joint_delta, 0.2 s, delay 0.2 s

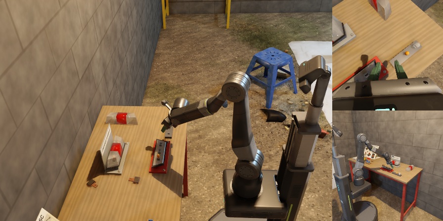R joints 20 20 104 -14 29 25, 482 -252 945, 40 -27 -88, -57 -82 0, 39. Torso joints 367. Base. Camera 310 1115 2165, 9 -78 -62, -100 -8 -6

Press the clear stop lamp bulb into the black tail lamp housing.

R569597435297568922500 B500500500
